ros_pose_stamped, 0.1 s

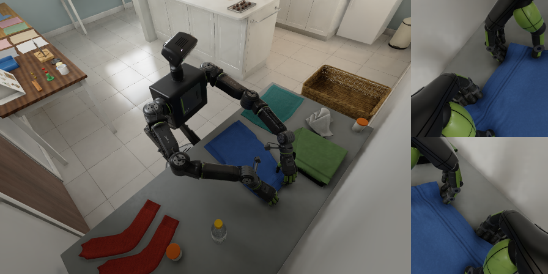R 679 -129 818, -3 13 -99, 98 21 0, 55, tips 14 12 124, 21 82 125, 4 82 125, -12 82 121, -27 84 110. L 692 6 818, -6 -9 -99, -80 60 -1, 55, tips 15 -12 124, 22 -82 125, 4 -82 125, -13 -82 121, -28 -84 109. Base. Camera 766 -606 1822, -44 45 -78, 77 63 -6
right_pose: {position: {x: 0.6786, y: -0.1289, z: 0.8176}, orientation: {x: -0.626, y: -0.777, z: -0.040, w: 0.051}}
right_gripper: {position: 0.0545}
right_thumb: {thumb_x: 0.0144, thumb_y: 0.0123, thumb_z: 0.1244}
right_index: {index_x: 0.0209, index_y: 0.0816, index_z: 0.1253}
right_middle: {middle_x: 0.0037, middle_y: 0.0821, middle_z: 0.1252}
right_ring: {ring_x: -0.0123, ring_y: 0.0824, ring_z: 0.1215}
right_little: {little_x: -0.0273, little_y: 0.0844, little_z: 0.1095}
left_pose: {position: {x: 0.6918, y: 0.0059, z: 0.8176}, orientation: {x: 0.444, y: -0.895, z: 0.028, w: 0.045}}
left_gripper: {position: 0.0552}
left_thumb: {thumb_x: 0.0147, thumb_y: -0.0115, thumb_z: 0.1243}
left_index: {index_x: 0.0215, index_y: -0.0816, index_z: 0.1250}
left_middle: {middle_x: 0.0038, middle_y: -0.0819, middle_z: 0.1254}
left_ring: {ring_x: -0.0128, ring_y: -0.0824, ring_z: 0.1213}
left_little: {little_x: -0.0278, little_y: -0.0839, little_z: 0.1091}
base: {forward: 0.0000, left: 0.0000, turn_left: 0.000}

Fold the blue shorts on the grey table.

right_pose: {position: {x: 0.6782, y: -0.1287, z: 0.8120}, orientation: {x: -0.626, y: -0.777, z: -0.038, w: 0.052}}
right_gripper: {position: 0.0553}
right_thumb: {thumb_x: 0.0152, thumb_y: 0.0112, thumb_z: 0.1246}
right_index: {index_x: 0.0210, index_y: 0.0820, index_z: 0.1251}
right_ring: {ring_x: -0.0125, ring_y: 0.0818, ring_z: 0.1213}
right_little: {little_x: -0.0275, little_y: 0.0837, little_z: 0.1094}
left_pose: {position: {x: 0.6915, y: 0.0060, z: 0.8123}, orientation: {x: 0.444, y: -0.894, z: 0.026, w: 0.046}}
left_gripper: {position: 0.0550}
left_thumb: {thumb_x: 0.0149, thumb_y: -0.0118, thumb_z: 0.1244}
left_index: {index_x: 0.0205, index_y: -0.0816, index_z: 0.1260}
left_middle: {middle_x: 0.0041, middle_y: -0.0814, middle_z: 0.1250}
left_ring: {ring_x: -0.0128, ring_y: -0.0819, ring_z: 0.1211}
left_little: {little_x: -0.0280, little_y: -0.0836, little_z: 0.1092}
base: {forward: 0.0000, left: 0.0001, turn_left: 0.000}
